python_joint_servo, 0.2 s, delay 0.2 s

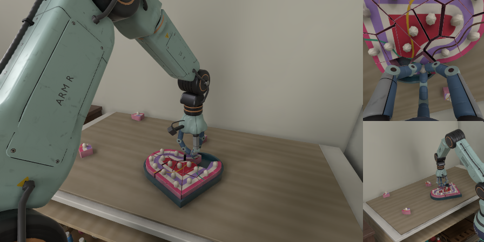R joints 81 33 96 15 48 -50, 59 -530 64, 0 -3 -100, 76 -65 2, 8, tips 0 -13 144, 10 6 143, -10 6 144. Torso joints 163. Base. Camera -280 -14 452, 55 -73 -40, -79 -61 2
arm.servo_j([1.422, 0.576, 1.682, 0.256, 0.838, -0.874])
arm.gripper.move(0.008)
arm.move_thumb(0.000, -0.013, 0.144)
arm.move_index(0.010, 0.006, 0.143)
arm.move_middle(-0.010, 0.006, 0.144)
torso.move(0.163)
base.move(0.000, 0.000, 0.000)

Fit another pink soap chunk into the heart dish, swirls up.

arm.servo_j([1.406, 0.580, 1.711, 0.263, 0.803, -0.871])
arm.gripper.move(0.000)
arm.move_thumb(0.000, 0.003, 0.135)
arm.move_index(-0.011, -0.005, 0.128)
arm.move_middle(0.012, -0.007, 0.128)
